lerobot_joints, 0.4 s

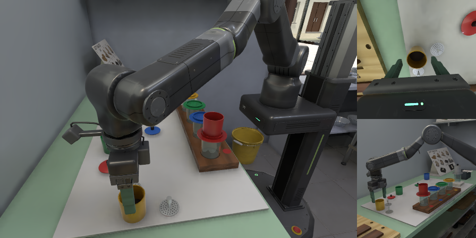R joints -39 71 35 0 74 38, 668 403 81, 0 0 -100, 0 -100 0, 78. Torso joints 481. Base. Camera 620 716 409, -15 -87 -46, -99 16 1
{"j1.pos": -38.6, "j2.pos": 70.8, "j3.pos": 34.6, "j4.pos": 0.2, "j5.pos": 74.4, "j6.pos": 38.5, "grip.pos": 71, "t1.pos": 481.2, "forward.pos": 0.0, "left.pos": 0.0, "turn_left.pos": 0.0}

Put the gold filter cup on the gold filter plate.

{"j1.pos": -38.6, "j2.pos": 72.7, "j3.pos": 35.0, "j4.pos": 0.2, "j5.pos": 72.1, "j6.pos": 38.5, "grip.pos": 71, "t1.pos": 481.3, "forward.pos": 0.0, "left.pos": 0.0, "turn_left.pos": 0.0}
